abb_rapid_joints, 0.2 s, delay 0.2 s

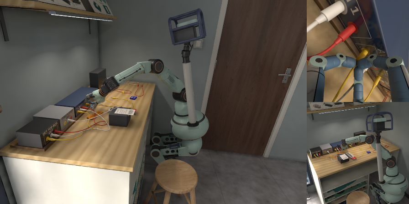R joints -43 32 68 -59 58 130, 632 332 43, 66 -24 -71, 26 -82 51, 5, tips 0 -13 131, 8 4 130, -8 6 131. Torso joints 18. Base. Camera 155 1435 569, 4 -92 -39, -99 -8 7
MoveAbsJ [-42.6,32.1,68.0,-58.6,58.3,130.4], vmax, fine, tool0;
g_MoveTo 5.3;
Set_thumb [0.0,-13.0,131.4];
Set_index [7.8,3.6,129.9];
Set_middle [-8.4,6.1,131.3];
Set_torso [17.9];
Set_base [0.0,0.0,0.0];

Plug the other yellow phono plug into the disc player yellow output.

MoveAbsJ [-42.7,29.4,70.0,-57.8,58.6,129.4], vmax, fine, tool0;
g_MoveTo 33.5;
Set_thumb [0.0,-24.8,132.5];
Set_index [20.5,12.1,132.9];
Set_middle [-21.4,12.5,132.7];
Set_base [0.2,0.0,0.0];
